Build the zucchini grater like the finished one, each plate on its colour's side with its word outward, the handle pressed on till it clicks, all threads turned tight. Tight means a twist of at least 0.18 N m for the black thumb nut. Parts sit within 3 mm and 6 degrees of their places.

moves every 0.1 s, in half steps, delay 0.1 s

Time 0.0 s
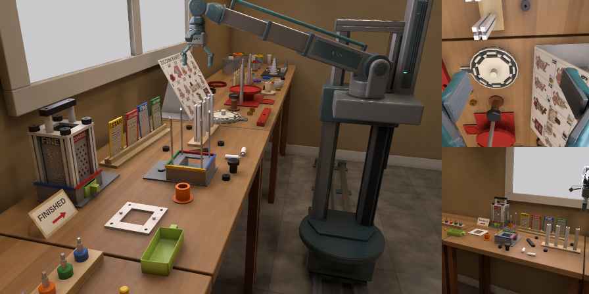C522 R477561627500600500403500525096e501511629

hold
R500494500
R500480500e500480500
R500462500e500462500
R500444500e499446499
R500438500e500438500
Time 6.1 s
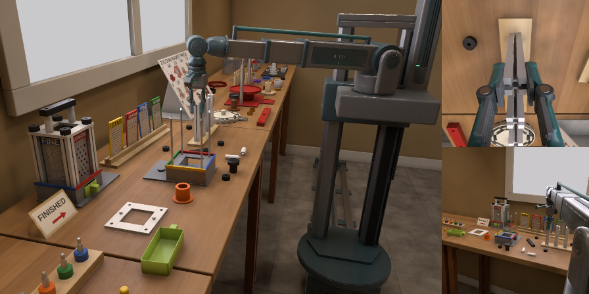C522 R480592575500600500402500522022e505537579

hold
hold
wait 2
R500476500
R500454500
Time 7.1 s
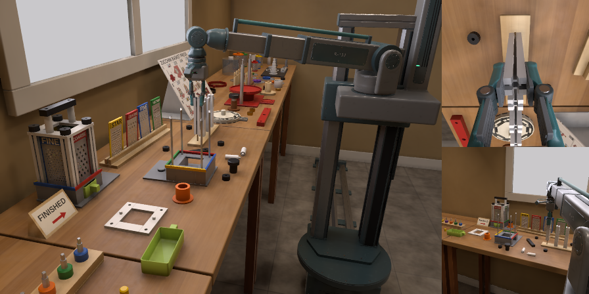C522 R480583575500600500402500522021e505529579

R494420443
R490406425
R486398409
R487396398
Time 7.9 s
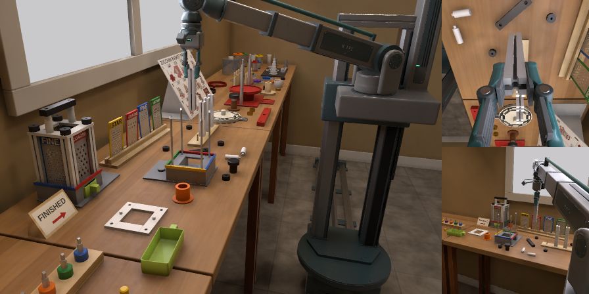C522 R477553550500600501402500522021e500502556

R478442376
R477456385
R481474403
R484488424
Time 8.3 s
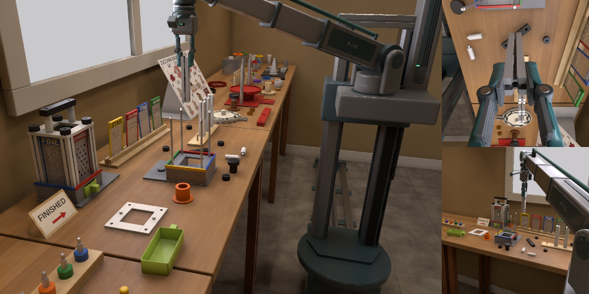C522 R474541529500600501402500522021e495492538

R490506454
R495520480
R499520496
hold
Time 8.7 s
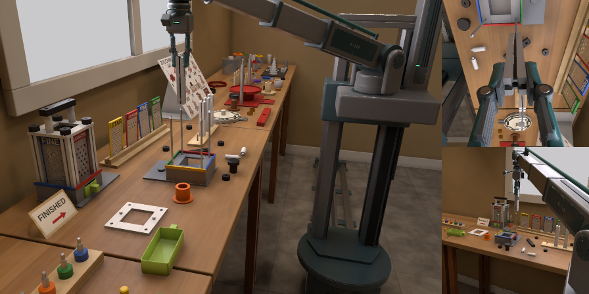C522 R472541519500600500402500522021e493492529

hold
hold
R500500500
R497502500
R496506498
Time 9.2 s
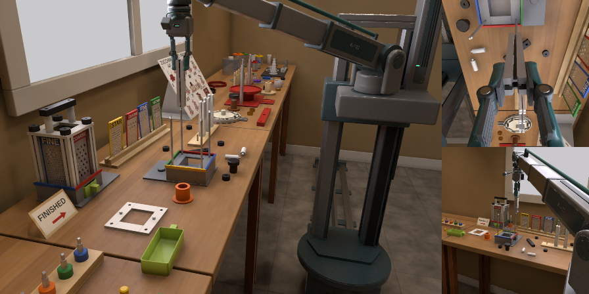C522 R472542519500600500402500522021e493493529

R496510498
R497512500
R500512500
R500512500
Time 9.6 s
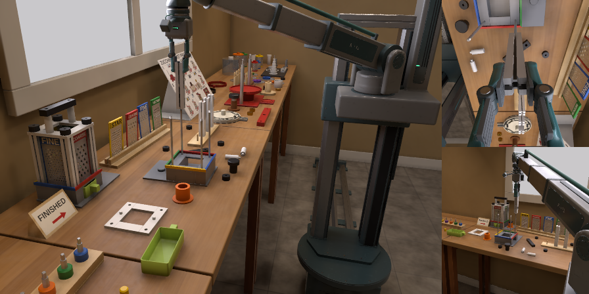C522 R471544519500600500402500522021e493494529

R500512500
R500512500
hold
hold
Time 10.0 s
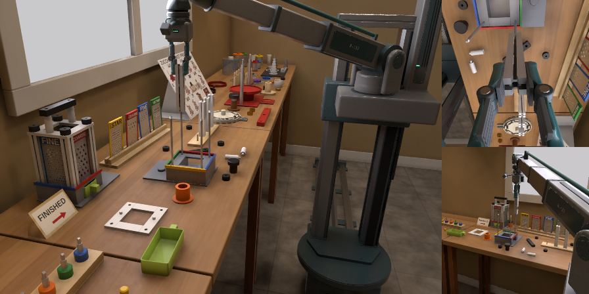C522 R471546519500600500402500522021e493496529

R500500500500502500500
R500500500
hold
hold
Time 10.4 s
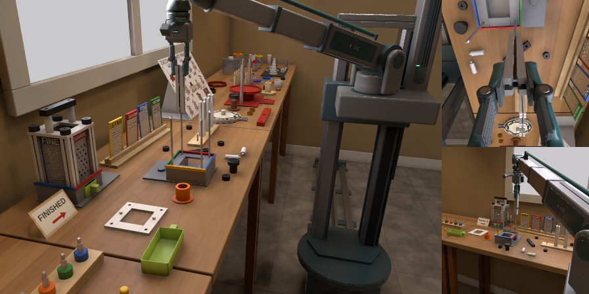C522 R471546519500600500403500523021e493496529

R500526500
R500556500
R500588500
R500602500
R500612500
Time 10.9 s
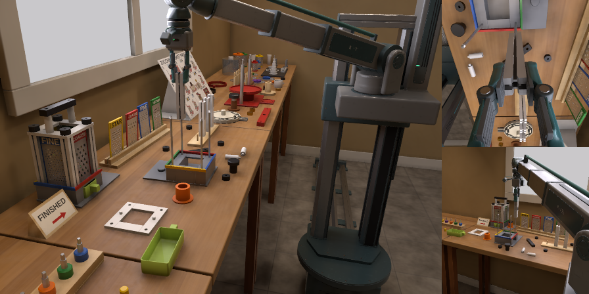C522 R471554519500600500403500523021e493503529

R500612500
R500604500
R500588500
R500566500
